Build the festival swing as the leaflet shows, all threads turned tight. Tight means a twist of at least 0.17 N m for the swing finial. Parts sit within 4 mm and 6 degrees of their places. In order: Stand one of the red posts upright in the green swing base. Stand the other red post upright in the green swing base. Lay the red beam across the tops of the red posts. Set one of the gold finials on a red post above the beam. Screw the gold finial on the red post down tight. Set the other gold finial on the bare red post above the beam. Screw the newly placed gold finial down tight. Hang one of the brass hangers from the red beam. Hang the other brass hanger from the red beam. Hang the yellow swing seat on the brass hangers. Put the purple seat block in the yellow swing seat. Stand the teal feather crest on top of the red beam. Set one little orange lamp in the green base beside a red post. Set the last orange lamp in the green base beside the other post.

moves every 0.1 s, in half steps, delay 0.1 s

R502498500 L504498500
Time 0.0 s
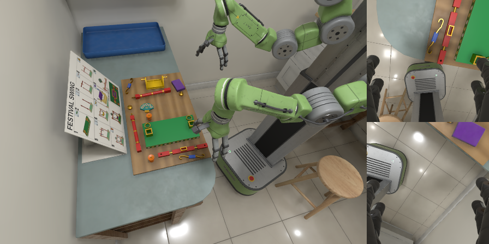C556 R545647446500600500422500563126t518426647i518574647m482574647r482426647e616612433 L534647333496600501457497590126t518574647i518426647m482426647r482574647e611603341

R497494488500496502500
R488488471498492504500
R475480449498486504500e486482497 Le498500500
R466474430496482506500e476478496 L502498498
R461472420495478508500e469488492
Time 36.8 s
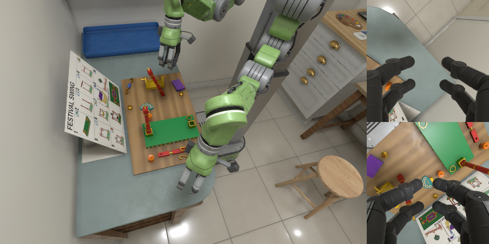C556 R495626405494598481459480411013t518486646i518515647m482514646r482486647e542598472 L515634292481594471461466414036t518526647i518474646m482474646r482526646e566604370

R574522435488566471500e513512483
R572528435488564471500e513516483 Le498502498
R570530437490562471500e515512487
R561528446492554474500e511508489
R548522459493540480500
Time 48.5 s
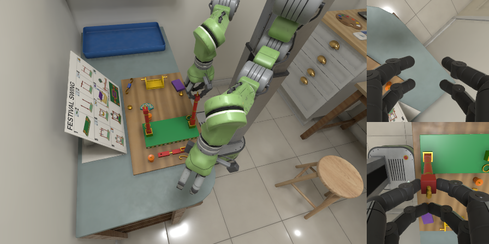C556 R522639381499600504404500472014t518486646i518516646m482505642r482495642e546586452 L515634292481594471461466414036t518526647i518474646m482474646r482526646e566604369

R502506502
hold
hold
hold
R504506500
R506516498502500502500
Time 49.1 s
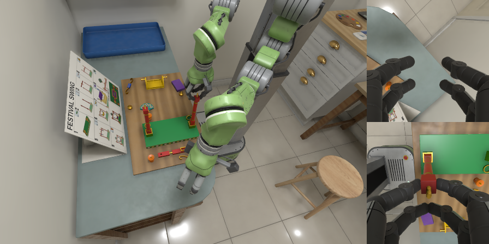C556 R523640381499600504404500472014t518486646i518516646m482505642r482495642e547587452 L515634292481594471461466414036t518526647i518474646m482474646r482526646e566604369

R504518500
R502516502
hold
hold
hold
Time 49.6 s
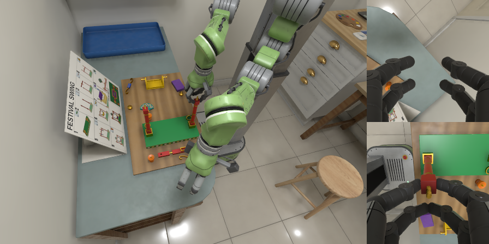C556 R523644380498600505404499472014t518486646i518516646m482505642r482495642e547589451 L515634292481594472461466414036t518526647i518474646m482474646r482526646e566604369

hold
R502502502t500515493i500479491m500488494r500512494
Rt500505498i500492498m500496498r500504498
Rt500499500i500501500m500501500r500499500
Rt500499500i500501500m500501500r500499500
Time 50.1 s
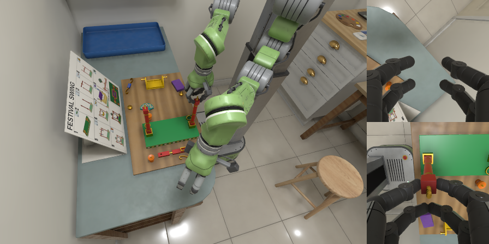C556 R523644380498600505404499472015t518486646i518517646m482506643r482494642e547589451 L515634292481594471461466414036t518526647i518474646m482474646r482526646e566604369

Rt500498500i500501500m500501500r500499500
Rt500498500i500501500m500502500r500498500
Rt500494500i500505500m500508501r500493501
Rt500491500i500509499m500514502r500486502
Ri500507500m500514503r500486503
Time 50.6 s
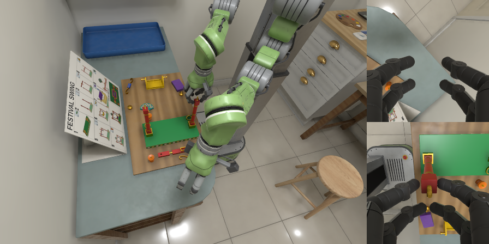C556 R523644380498600505404499472025t518480646i518521647m482512644r482489643e547589451 L515634292481594471461466414036t518526647i518474646m482474646r482526646e566604369

Ri500503500m500511502r500489502
Rr500494502
Rr500496501
Rm500502501
hold
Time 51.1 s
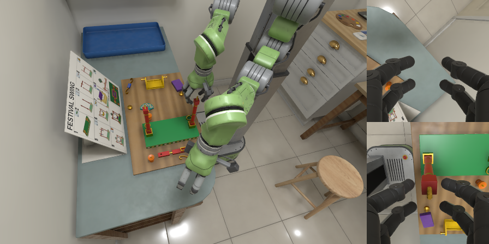C556 R523644380498600505404499472035t518475646i518526646m482525646r482475646e547589451 L515634292481594471461466414036t518526647i518474646m482474646r482526646e566604369

hold
hold
hold
hold
hold
